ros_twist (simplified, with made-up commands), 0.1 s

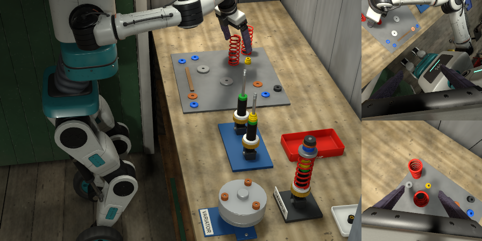R 611 27 99, 31 15 -94, 43 -90 0, 115. L 276 92 466, -28 -31 -91, -51 -76 42, 128. Base. Camera 76 -1685 1124, 14 77 -62, 98 -18 -1

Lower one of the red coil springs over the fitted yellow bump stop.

right_twist: {linear: {x: 0.002, y: 0.003, z: -0.006}, angular: {x: 0.00, y: 0.00, z: 0.00}}
right_gripper: {position: 0.115}
left_twist: {linear: {x: 0.000, y: 0.000, z: 0.000}, angular: {x: 0.00, y: 0.00, z: 0.00}}
left_gripper: {position: 0.128}
cmd_vel: {linear: {x: 0.000, y: 0.000}, angular: {z: 0.00}}
